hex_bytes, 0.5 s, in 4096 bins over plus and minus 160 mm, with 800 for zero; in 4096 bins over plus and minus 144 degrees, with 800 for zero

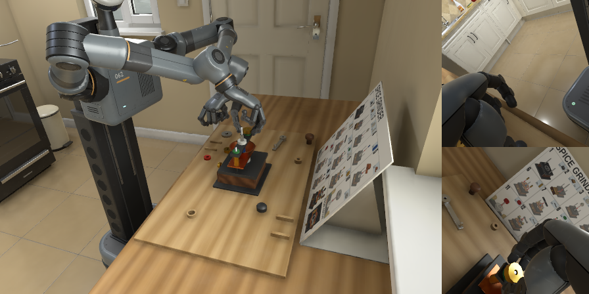R 46 460 856, -7 99 -14, 98 4 -17, 27, tips 16 26 123, 25 69 124, 6 69 125, -14 42 57. L -58 559 1091, 0 100 1, 78 -1 63, 30, tips 17 -15 108, 27 -78 109, 6 -44 74, -13 -40 66. Base. Camera 610, -3 52 85, 100 7 0

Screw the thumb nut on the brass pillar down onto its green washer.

7F07F57F980080055FB4480D7F680780280D7FF8008008008037EC847800800800800800800AFE800800800800800800800800800800800800800800800
